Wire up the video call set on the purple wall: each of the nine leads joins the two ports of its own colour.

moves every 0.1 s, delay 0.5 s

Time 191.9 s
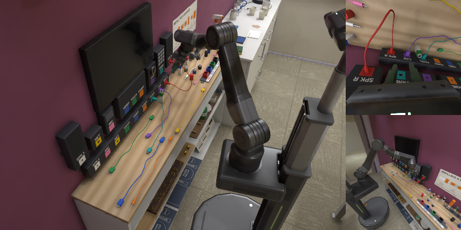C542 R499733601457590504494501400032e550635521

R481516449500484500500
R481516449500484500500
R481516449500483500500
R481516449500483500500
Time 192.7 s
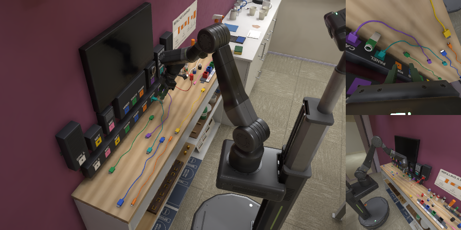C542 R481748557461590483542501409032e540632508

R486520456500487500500
R489518466500490500500
R493513476500494500500
R497506487
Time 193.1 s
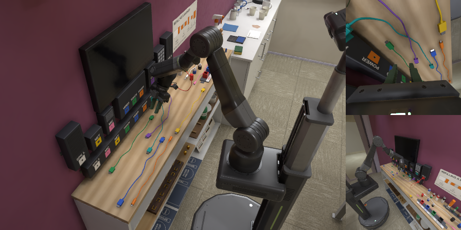C542 R473755536467591474564501423032e532633501

hold
hold
R501500500
hold
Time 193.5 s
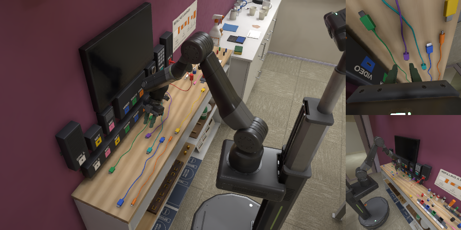C542 R466764518473591468577501437032e523636496

hold
R503507499
R504515499499500500500
R504519500
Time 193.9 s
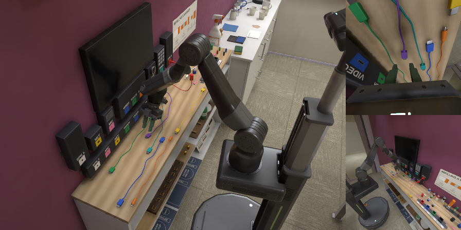C542 R465766514473591468579501438032e521637495

R503519500
R503518499
R502515499
R501508499
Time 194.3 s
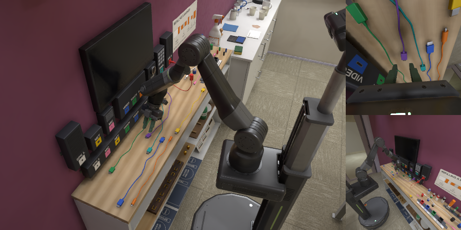C542 R466768514473591467579501438032e521637495

hold
hold
R501500500500500499468
hold
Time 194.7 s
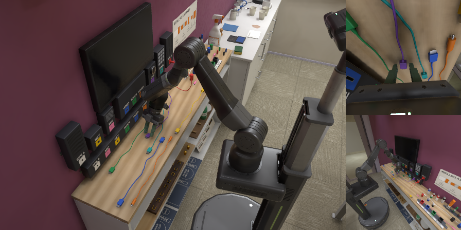C542 R467775514473590467579500438032e517642499

R500499499500500500500
hold
R501497499
R502489501
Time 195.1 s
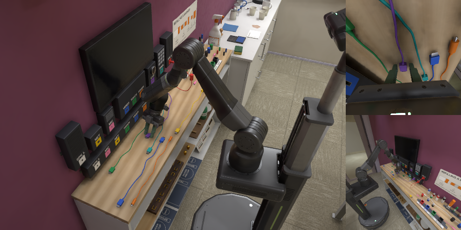C542 R467778514474590467579500438032e516644499

R502478502
R504463504500502500500
R505452507500505500500
R506446511500510500500
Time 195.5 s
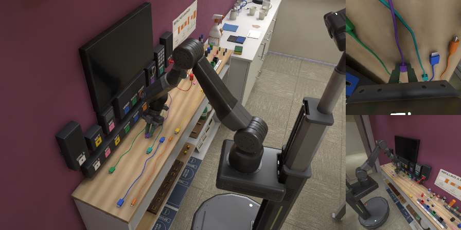C542 R467778514474591467579500438018e516644499

R507446514500514500500
R510448518500517500500
R513451522500519500500
R516455528500520500500
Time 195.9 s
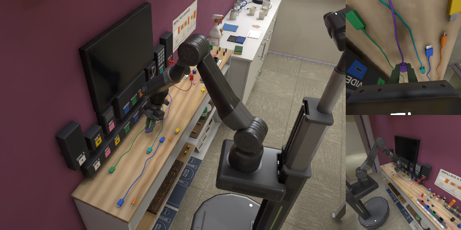C542 R468766516473591467577500436018e521638497

R519459533500519500500
R520462535500519500500
R521463536500519500500
R520466535500519500500
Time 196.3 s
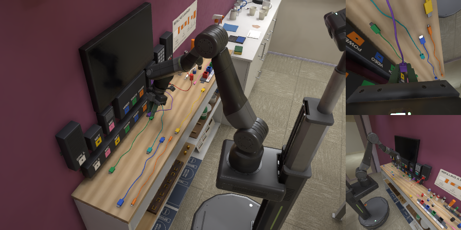C542 R471743523467591474561500421018e536626491

R520471534500519500500
R518477532500519500500
R517483529500519499500
R516487527501519499500
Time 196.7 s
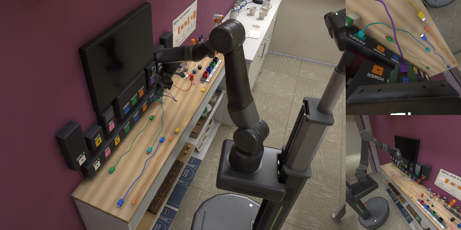C542 R479726538460590484536500407018e549619487

R515491527501519500500
R513497527501520500500
R509504527500519500500
R499520526500517500500
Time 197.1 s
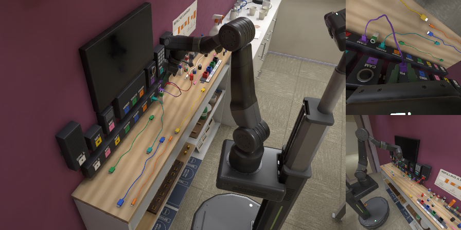C542 R487715552458590496508499400018e557617486

R488535525500515500500
R482542521501511500500
R482540515501508500500
R486533509
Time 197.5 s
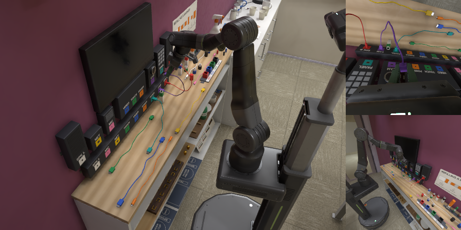C542 R493712563458591507483500401018e559616487

R491524504
R496512501
hold
R501499498500501500500
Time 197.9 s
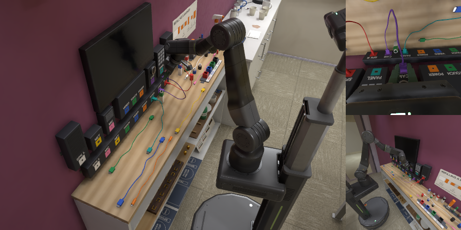C542 R488727575461591516460499408018e551622496

hold
hold
R494499501501500501500
R488499504
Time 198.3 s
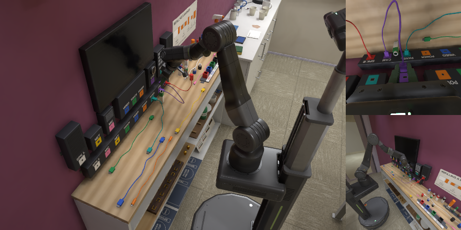C542 R485736577462591517458500409018e545627502

R485499505
R486499505
R491499503
R496499501
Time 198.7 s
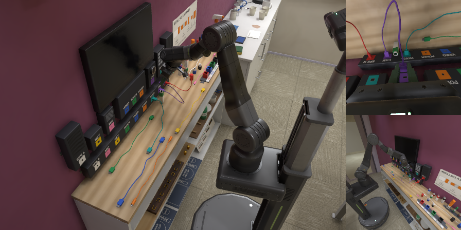C542 R485736577462591518458500409018e545627502

R498498500
R497498501
R494499502
R492499503
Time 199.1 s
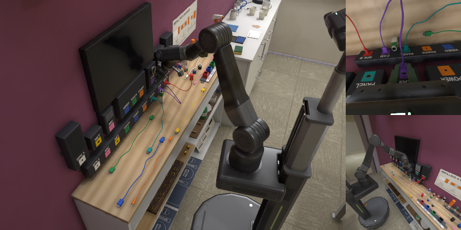C542 R478736580461590518458500409018e541629504

R487499505
R483499507
R485499506501500502500
R488499505
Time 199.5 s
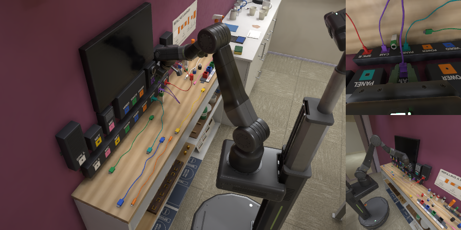C542 R477736581461590518458500409018e540630504

R492499503
R497499501
R498499500
R497499500
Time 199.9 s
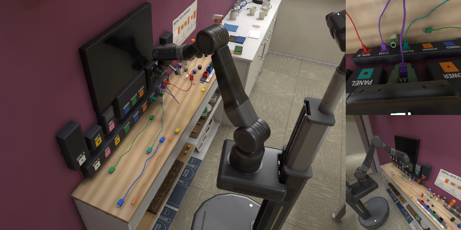C542 R475736581463591517458499409018e538632506

hold
hold
R498499500
R499499499501500502510
